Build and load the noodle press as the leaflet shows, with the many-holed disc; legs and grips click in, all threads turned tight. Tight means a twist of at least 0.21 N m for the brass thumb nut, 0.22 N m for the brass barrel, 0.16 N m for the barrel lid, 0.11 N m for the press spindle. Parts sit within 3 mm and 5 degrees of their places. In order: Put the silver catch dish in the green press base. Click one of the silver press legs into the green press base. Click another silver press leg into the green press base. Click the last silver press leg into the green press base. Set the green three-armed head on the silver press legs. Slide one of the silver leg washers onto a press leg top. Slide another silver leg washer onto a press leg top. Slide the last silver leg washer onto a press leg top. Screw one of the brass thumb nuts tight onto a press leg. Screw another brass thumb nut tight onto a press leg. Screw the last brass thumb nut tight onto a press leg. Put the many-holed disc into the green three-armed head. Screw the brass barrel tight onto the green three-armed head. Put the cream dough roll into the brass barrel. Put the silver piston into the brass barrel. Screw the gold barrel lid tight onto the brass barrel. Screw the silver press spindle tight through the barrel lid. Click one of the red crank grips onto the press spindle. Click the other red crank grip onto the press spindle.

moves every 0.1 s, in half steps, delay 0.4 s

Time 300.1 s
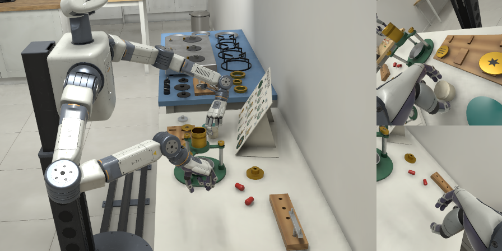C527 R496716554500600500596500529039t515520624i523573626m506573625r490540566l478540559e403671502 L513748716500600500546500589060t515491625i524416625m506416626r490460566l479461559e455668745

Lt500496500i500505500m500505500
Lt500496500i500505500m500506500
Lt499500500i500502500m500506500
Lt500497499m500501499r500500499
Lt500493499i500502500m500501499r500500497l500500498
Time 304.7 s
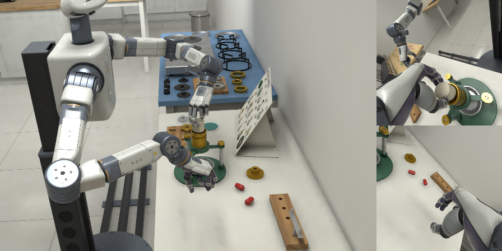C527 R496716554500600500596500529039t515520624i523573626m506573625r490540566l478540559e403671502 L496698640502600497546502589039t515482624i523428626m506429626r490459559l479459553e470652732

L500508500
L500508500
L500508500
L500508500
L500510500
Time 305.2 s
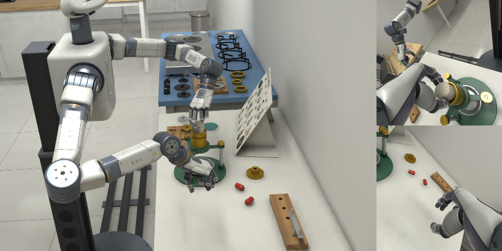C527 R496716554500600500596500529039t515520624i523573626m506573625r490540566l478540559e403671502 L496701640502600497546502589039t515482624i523428626m506429626r490459559l479459553e470654732

L500510500
L498508500
L498508500
L500508500
hold
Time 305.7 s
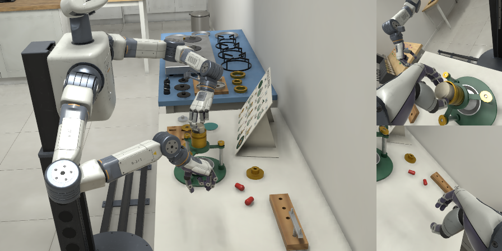C527 R496716554500600500596500529039t515520624i523573626m506573625r490540566l478540559e403671502 L496704640502600497546502589039t515482624i523428626m506429626r490459559l479459553e470655732

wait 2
Lt500497500i500501500m500501500
L500498500500502500500t501500500i500501500m500501500
Lt500502500i500498500m500498500
Lt500504500i500496500m500496500
Lt499509500i500489500m500487500r500500502l500501501
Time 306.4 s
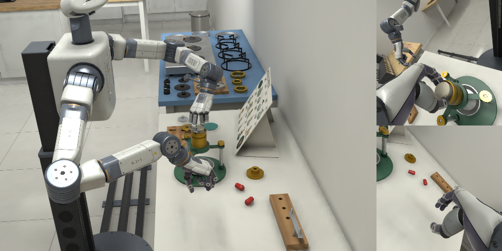C527 R496716554500600500596500529039t515520624i523573626m506573625r490540566l478540559e403671502 L496705640502600497546502589039t515482624i523428626m506429626r490459559l479459553e470656732

L500498500t499505500m500490500r500500503
L500494500i500494500r500500503l500501502
L500490500t500499500m500499499r500499503e504486500
L500488500r500500502l500500502e504484500
L500486504t500492500i500505500m500507500r500501504l501501504e500492504
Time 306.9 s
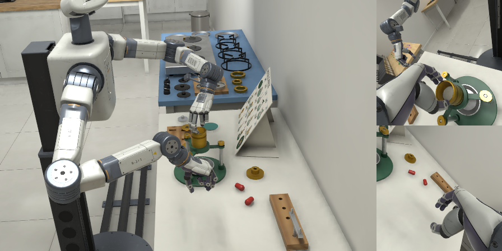C527 R496716554500600500596500529039t515520624i523573626m506573625r490540566l478540559e403671502 L496705640502600497547502588048t515487624i523424626m506424626r490459560l479459554e470656732

L496470522t500488500i500511500m500512500e492488519
L491460545i500511500r500501502e482480538
L487478583t500496499i500502499m500502499r500500499e461486564
L482508611t500498500i500503500m500502500r501500500e441496580
L479526626502500502500t500499500i500503500m500502500r500500499
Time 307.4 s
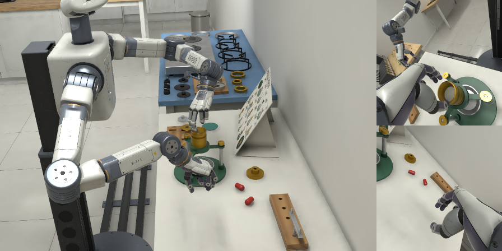C527 R496716553500600500596500529039t515520624i523573626m506573625r490540566l478540559e403671502 L496702641501600497547502588050t515486624i523420626m506421626r490459565l478461558e470654732

L479534628t500496500i500506500m500504500r500500498l500499498
L479538624t500499500i500501500m500501500r499500500l500499500
L479542624r500500501l500500501
L479544624502500500500e424494552
L481544625e429486545
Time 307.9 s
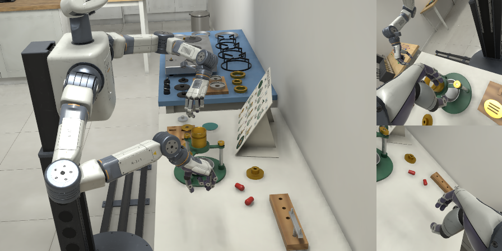C527 R496716554500600500596500529039t515520624i523573626m506573625r490540566l478540559e403671502 L492701667501600498547501589033t515478624i524429626m506430625r490460566l479461559e458651750

L481544627502498500500
L479544622
L479546622502500502500
L481546623
L481548623
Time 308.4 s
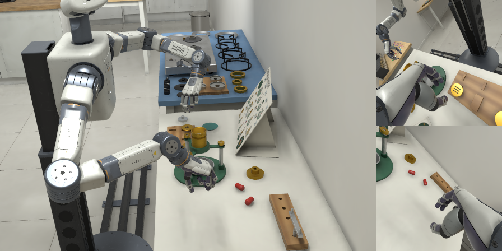C527 R496716554500600500596500529039t515520624i523573626m506573625r490540566l478540559e403671502 L486712701502600498546501589032t515477624i524430626m506430625r490460566l479461560e436651766

L481548621504500500500
L481550621e487500505
L482552615e496502502
L483556603
L487558581
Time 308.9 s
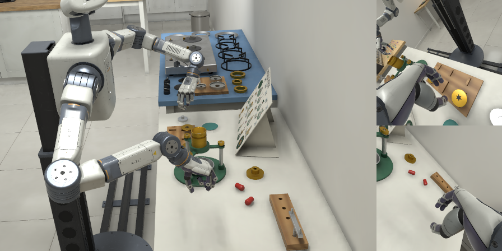C527 R496716554500600500596500529039t515520624i523573626m506573625r490540566l478540559e403671502 L481724731501600498546501589032t515477624i524430626m506430625r490460566l479461560e422650772

L493560548
L498558518502500500500
L500536502
L500512500
hold
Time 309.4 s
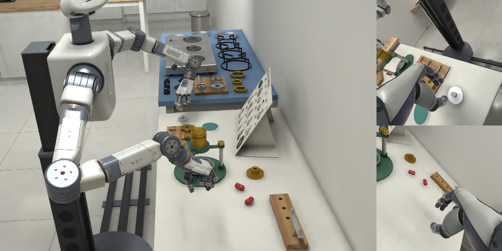C527 R496716554500600500596500529039t515520624i523573626m506573625r490540566l478540559e403671502 L476740762500600500546500589032t515477624i524430626m506430625r490460566l479461560e421652771

hold
L500510498
L498522496500498500500
L498528496
L500526500
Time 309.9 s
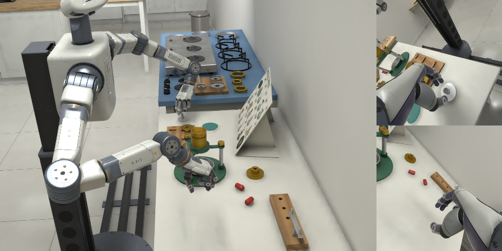C527 R496716554500600500596500529039t515520624i523573626m506573625r490540566l478540559e403671502 L476746763500600500546500589032t515477624i524430626m506430625r490460566l479461560e424656770

L500520500
L500512500
L500506500
hold
hold
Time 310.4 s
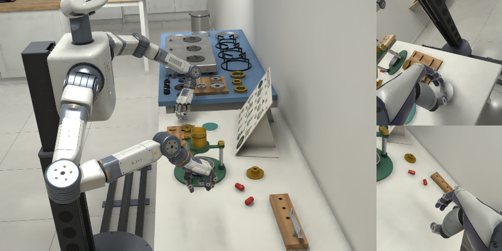C527 R496716554500600500596500529039t515520624i523573626m506573625r490540566l478540559e403671502 L476752762500600500545500589032t515477624i524430626m506430625r490460566l479461560e425659768

Lt500495500i500506500m500505500
hold
Li500506500m500505500
Lt500496500i500506500m500505500
Lt500496500i500506500m500505500
Lt500496500i500506500m500505500
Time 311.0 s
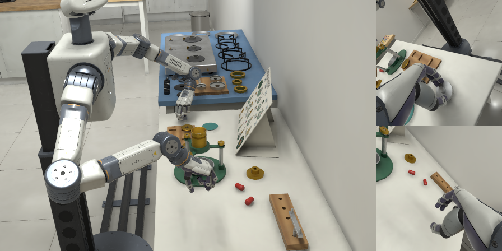C527 R496716554500600500596500529039t515520624i523573626m506573625r490540566l478540559e403671502 L475753762500600500545500589028t515475624i524432626m506432625r490460566l479461560e426660768

Lt500496500i500506500m500505500
Lt500496500i500506500m500505500
Lt500501500i500502499m500505500
Lm500505500
Lt500495499i499505499m500501499
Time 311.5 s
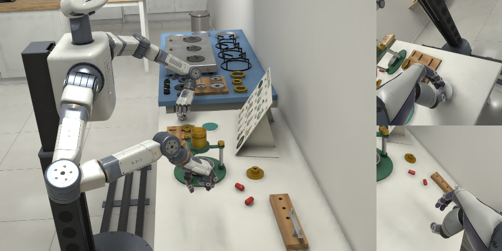C527 R496716554500600500596500529039t515520624i523573626m506573625r490540566l478540559e403671502 L475753762500600500545500589014t515469624i524441626m506439625r490460566l479461560e426660768

Lt501487497i499507499m500502498r500500498l500500498
Lt501483495i499508498m500503497r500500497l501500497
Lt502485496m500505498
Li498508497r500500497l501499497
Lr500500497
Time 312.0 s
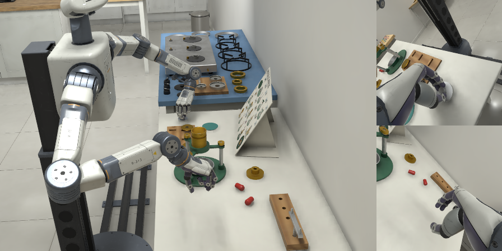C527 R496716554500600500596500529039t515520624i523573626m506573625r490540566l478540559e403671502 L475753762500600500545500589010t515469625i524444626m506445625r490460566l479461560e426660768

Ll501500498
L500496500r500500497l500500498
L500476498
L501454490r500500497l500500498
L506442466
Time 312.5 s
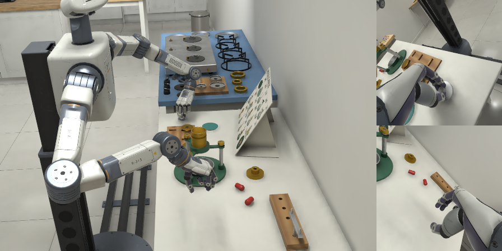C527 R496716554500600500596500529039t515520624i523573626m506573625r490540566l478540559e403671502 L475753762500600500545500589008t515467624i525445626m507444625r490460561l479460555e426660768

L511436437i498509497m499506497r500499498l500499498e489466513
L516436409t503485496e493470509
L519436391t503483494i497511496m499507496e502480504
L518440385498500502500t503482494m499507497r499499499l500499499e510490499
L518440383e517494496
